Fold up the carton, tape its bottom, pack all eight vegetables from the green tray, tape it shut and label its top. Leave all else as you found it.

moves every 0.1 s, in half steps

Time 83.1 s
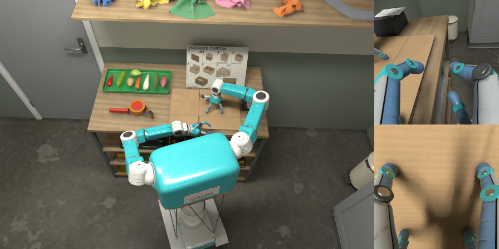C557 R546903545500600500570500571126t500427623i573500623m500573623r427500623e605835507 L531889487589542517539448424106t500532623i532500623m500412615r468500623e414869459

R497504470500486498500 L491496487500492502500
R489504471500484498500t500501500 L489496487500492500500
R477504473500486500500 L488496485500490500500
R460504479500490500500t500501500 L486496484500490500500
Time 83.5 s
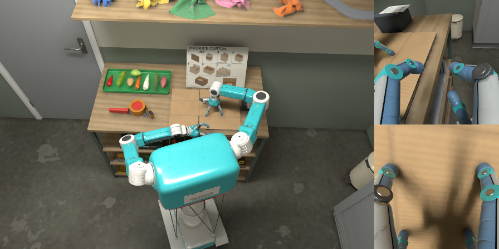C557 R542903540500600499563501578126t500428623i573500623m500574623r425500622e605835507 L529888485588542523545448427106t500532623i532500623m500412615r468500623e412874455

R447504488t500500501i499500501r502500501 L488496485500490500500
R444504496m500498501 L489496487500490500500
R450504498m500497501r504500502 L491496489500492500500
R464504498i499500500r505500502 L493496491500494500500
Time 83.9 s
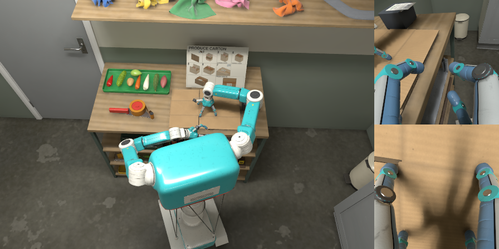C557 R532903540500600499562501579126t500427624i573500624m500574622r425500622e597836510 L526888482586542529549448430106t500532623i532500623m500412615r468500623e411880451

R480504498t500501500i499500500 L495496493500496500500
R490504499i499500500m500497501r506500502
hold
Rm500496502
Rr506500503
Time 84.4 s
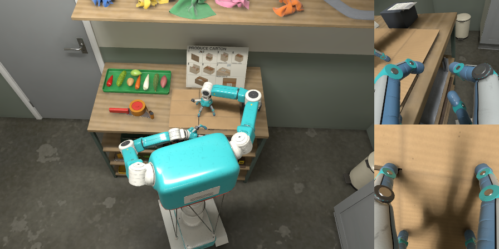C557 R530903540500600500562500578126t500427623i572500624m500574623r426500622e594837511 L526888482585542530550448431106t500532623i532500623m500412615r468500623e411881450

Rt500501500
Rr507500503
R502500496i501500499 L494498503
R519484488502502502500 L459498526500502502500
R543466479501504506500r507500502 L420500549500506502500
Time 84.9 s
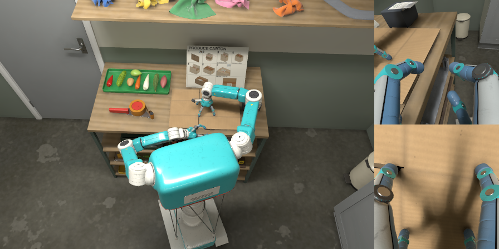C557 R532902539500600500562500578126t500428623i572500623m500571624r430500624e596836511 L522888484585543529550448431106t500532623i532500623m500412615r468500623e408878450

R572466468499506508500m500499500r502500500 L403498559500508502500
R593480458499508510500t500499500m500502499r497500499 L400498563500508502500
R604490453499510510500r495500498 L402496563500508502500e443440488
R608492452499510510500 L402496563500508502500e461488473
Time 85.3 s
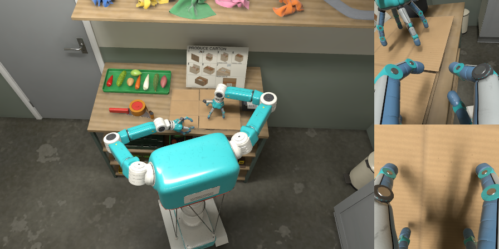C557 R550897531493600500567504574126t500427623i573500623m500571624r430500624e617831500 L501888498586545525547449428106t500532623i532500623m500412615r468500623e392861450

R606490452501510512500 L401500557500508502500
R606492450499510512500 L403500557500508502500
R608494450499508510500r499500500 L403498559500508502500
R602492455499508510500 L409498556500508502500
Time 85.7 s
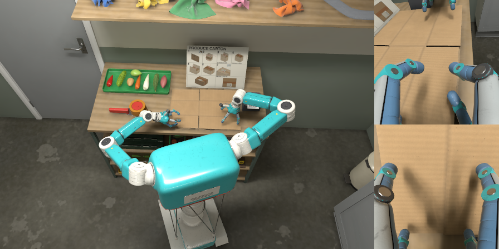C557 R573896520485599501571510569126t500427623i573500623m500572623r428500623e635821479 L480889512586546520544449426106t500532623i532500623m500412615r468500623e388864445

R563494473499506506500 L444498534
R521496490 L483498510500502500500
hold
hold
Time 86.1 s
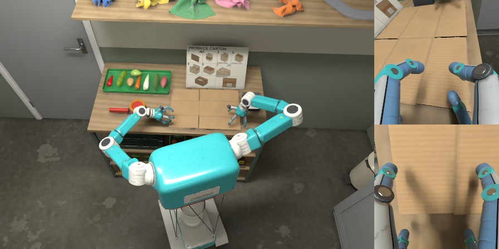C557 R580895516483598501573512568126t500427623i573500623m500572623r427500623e639816470 L472889517587546518542449425106t500531623i532500623m500412615r468500623e388864445

hold
hold
L502498498
hold
hold
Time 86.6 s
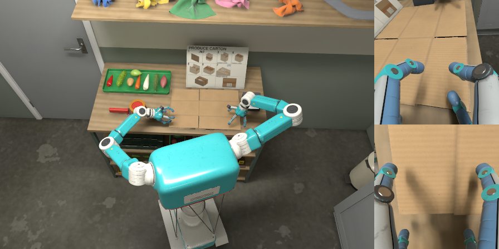C557 R580895516483598501573512568126t500427623i573500623m500572623r427500623e639817470 L473889516587547518543449425106t500531623i532500623m500412615r468500623e388864445

R498518498 L502516496
R496536500 L506534497
R496534500 L508536499
R496522500 L508522499
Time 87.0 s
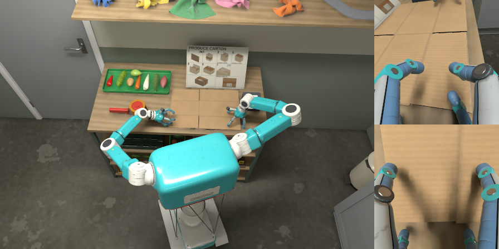C557 R580901516483598501573512568126t500427623i573500623m500572623r427500623e639819473 L474895516587546518542449425106t500531623i532500623m500412615r468500623e390867445

R496510498 L506510499
hold
hold
L502504498496502500500m500501500
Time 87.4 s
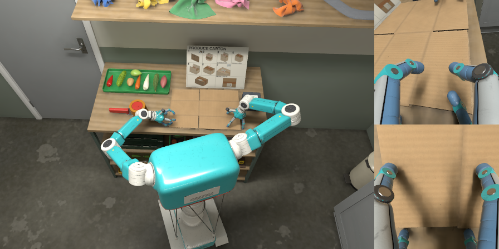C557 R579903516483598501573512567126t500427623i573500623m500572623r427500623e638820474 L474895516586547519543451424106t500531623i532500623m500412615r468500623e390868445

Lm500501501
L504504498
R492498501 L512504497
R484498500 L521506496
